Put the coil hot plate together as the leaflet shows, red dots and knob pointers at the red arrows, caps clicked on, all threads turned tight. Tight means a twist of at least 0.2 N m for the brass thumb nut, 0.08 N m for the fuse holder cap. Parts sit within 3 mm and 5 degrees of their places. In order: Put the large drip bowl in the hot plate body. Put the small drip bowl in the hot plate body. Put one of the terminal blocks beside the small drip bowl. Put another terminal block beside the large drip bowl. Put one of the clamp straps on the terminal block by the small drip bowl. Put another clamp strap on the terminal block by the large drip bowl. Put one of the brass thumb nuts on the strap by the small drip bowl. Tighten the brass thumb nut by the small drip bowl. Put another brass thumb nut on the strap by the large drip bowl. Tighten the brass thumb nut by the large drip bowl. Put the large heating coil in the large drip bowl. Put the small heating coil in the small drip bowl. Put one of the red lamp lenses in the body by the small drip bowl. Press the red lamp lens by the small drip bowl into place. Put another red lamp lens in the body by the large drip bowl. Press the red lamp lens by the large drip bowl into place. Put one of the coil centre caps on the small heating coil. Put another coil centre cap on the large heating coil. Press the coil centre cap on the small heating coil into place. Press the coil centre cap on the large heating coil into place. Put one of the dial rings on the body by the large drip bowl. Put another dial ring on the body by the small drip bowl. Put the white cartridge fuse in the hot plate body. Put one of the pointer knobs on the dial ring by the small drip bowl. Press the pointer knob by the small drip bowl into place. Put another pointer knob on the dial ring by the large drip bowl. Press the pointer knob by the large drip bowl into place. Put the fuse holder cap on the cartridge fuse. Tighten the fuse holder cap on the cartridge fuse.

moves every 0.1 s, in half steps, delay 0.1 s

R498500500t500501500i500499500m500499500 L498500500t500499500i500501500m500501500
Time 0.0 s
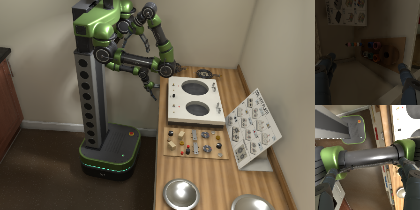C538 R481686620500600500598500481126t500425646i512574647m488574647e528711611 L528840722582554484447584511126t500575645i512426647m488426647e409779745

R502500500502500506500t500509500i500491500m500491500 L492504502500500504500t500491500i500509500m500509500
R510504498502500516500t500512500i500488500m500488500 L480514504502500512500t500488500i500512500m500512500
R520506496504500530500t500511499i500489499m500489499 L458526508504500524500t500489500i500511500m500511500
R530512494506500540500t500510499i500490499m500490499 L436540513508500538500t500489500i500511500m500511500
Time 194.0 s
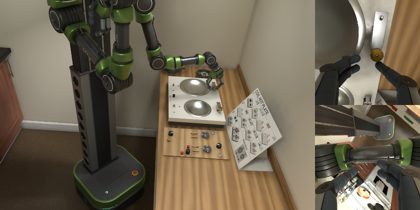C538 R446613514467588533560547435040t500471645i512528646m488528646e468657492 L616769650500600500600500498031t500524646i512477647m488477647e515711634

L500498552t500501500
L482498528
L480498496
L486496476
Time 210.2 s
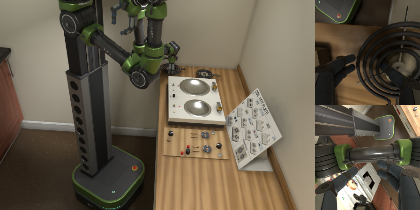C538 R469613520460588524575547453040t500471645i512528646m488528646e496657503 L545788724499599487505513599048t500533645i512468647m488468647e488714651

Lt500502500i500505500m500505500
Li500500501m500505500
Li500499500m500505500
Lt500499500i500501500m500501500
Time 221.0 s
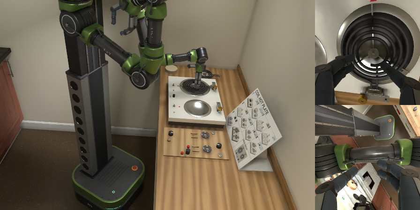C538 R469613519460588524575547453040t500471645i512528646m488528646e496657503 L590767669498599484522516596055t500536646i512465647m488465647e502712645

L558498685496550504500
L558504683496552502500
L556512680498550502500
L551526662498542502500
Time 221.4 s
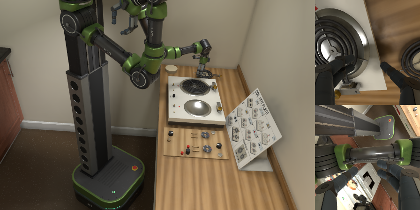C538 R469613520460588524575547453040t500471645i512528646m488528646e496657503 L600768697491598482546520586055t500536646i512465647m488465647e517705658

L541542636500532502500
L529552596500520500500
L517554558502512500500
L506542526502506498500
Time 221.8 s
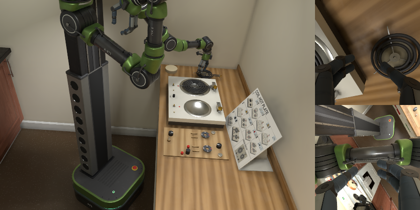C538 R469613520460588524575547453040t500471645i512528646m488528646e496657503 L606776716487598483558522578055t500536646i512465647m488465647e530695670

L500524508
hold
hold
hold
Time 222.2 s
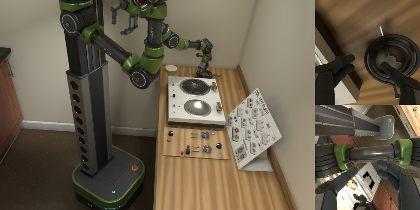C538 R469613519460588524575547453040t500471645i512528646m488528646e495657503 L606779717487598483559521578055t500536646i512465647m488465647e531693672

hold
L496512498502500498500t500495500i500505500m500505500
L494524498506500496500
L494532496506500494500t500494500i500505500m500505500
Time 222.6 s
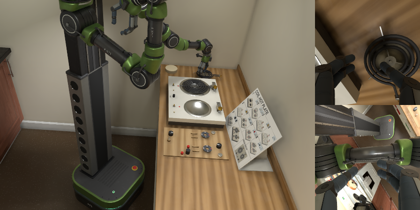C538 R469613520460588524575547453040t500471645i512528646m488528646e496657503 L606781717488598484559520578048t500533646i512468647m488468647e531693671

L494530496506500496500t500497499i500502500m500502500
L496524496t500489497i500508498m500508498
L496516498502500498500t500495499i500503500m500503500
L492508494t500489497i500508498m500508498
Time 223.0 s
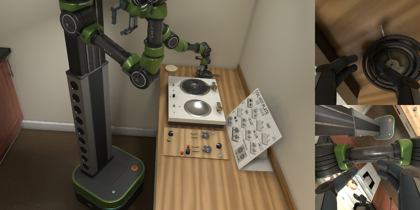C538 R469613520460588524575547453040t500471645i512528646m488528646e495657503 L605785717490599487560517579036t500526644i512473646m488473646e531694671

L488502488t500505502i500498501m500498501
L482500480t500507502
L478498474t500509502
L476498472t500505501
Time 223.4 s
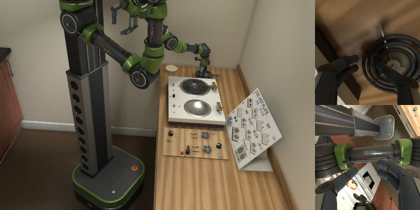C538 R469613520460588524575547453040t500471645i512528646m488528646e496657503 L604786715490599487560516579039t500529646i512473647m488473647e529695670

L474500470
L478500476
L482500482t500499500
L488500488t500498500
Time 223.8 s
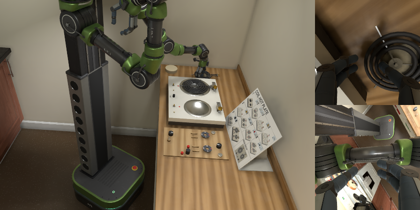C538 R469613520460588524575547453040t500471645i512528646m488528646e496657503 L601786711491599487560516579044t500533646i512472647m488472647e523701665

Lt500497499
Lt500497499
Lt500497499
Lt500497499
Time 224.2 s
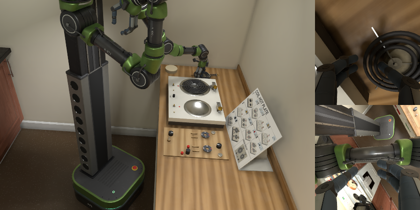C538 R469613520460588524575547453040t500471645i512528646m488528646e496657503 L600786710490599487560516579042t500531646i512472647m488472647e523701665

hold
hold
Lt500498500
hold
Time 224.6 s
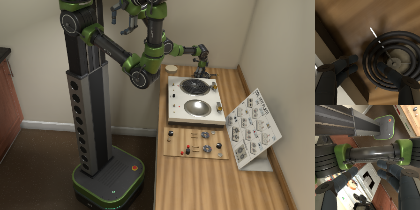C538 R469613520460588524575547453040t500471645i512528646m488528646e496657503 L600786710490599487560516579040t500529645i512472647m488472647e523701665

L500498500500494500500
L504500496496468502500
L508504494492446504500
L508506494494450504500t500501500
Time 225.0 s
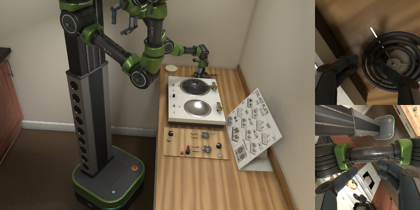C538 R469613520460588524575547453040t500471645i512528646m488528646e496657503 L601786710491598484549518585039t500528645i512472647m488472647e525699665

L504506496
hold
L498500500
hold
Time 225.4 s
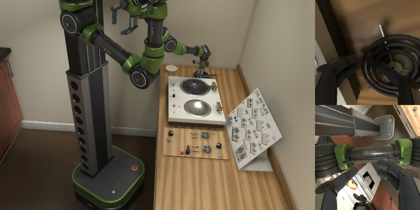C538 R469613520460588524575547453040t500471645i512528646m488528646e496657503 L602788709492598481537520591040t500529645i512472647m488472647e528697666

hold
Lt500501501
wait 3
Lt500495500i500505500m500505500
L498498498498500500500
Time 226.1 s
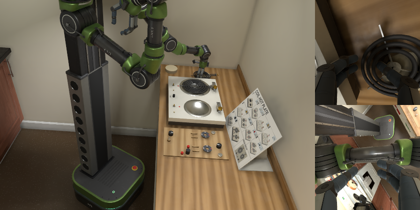C538 R469613520460588524575547453040t500471645i512528646m488528646e496657503 L602787709492598482537520591039t500528646i512472647m488472647e528697667

Lt500494500i500505500m500505500
Lt500500499i500505500m500505500
Lt500501500i500505500m500505500
Li500505500m500502500
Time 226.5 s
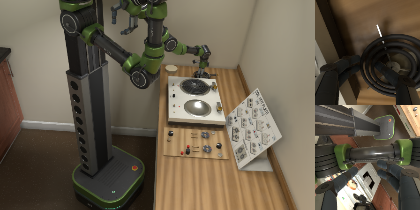C538 R469613520460588524575547453040t500471645i512528646m488528646e496657503 L602788709492598481537521590029t500524646i512479647m488478647e528697667

Lt500499500i500501500
L496498500t500490497i500506498m500507498
Lt500481493i500512495m500514495
Lt500477490i500517493m500517493
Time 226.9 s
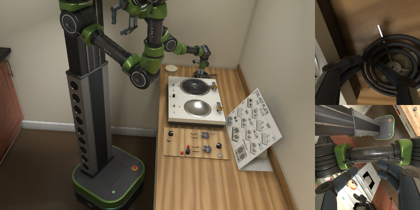C538 R469613520460588524575547453040t500471645i512528646m488528646e496657503 L602788709492598481537521590027t500524645i512481647m488480647e528697667

hold
Lm500517494
Lt500479492
L498492498
